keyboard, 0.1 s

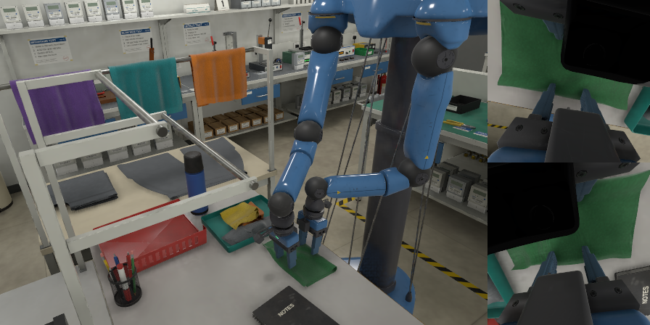R 98 815 905, 7 100 5, 57 0 -82, 51. L 183 814 964, -10 99 -6, -57 0 82, 51. Base. Camera 834, -2 45 89, 100 5 0

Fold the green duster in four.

R> f2 L> f1
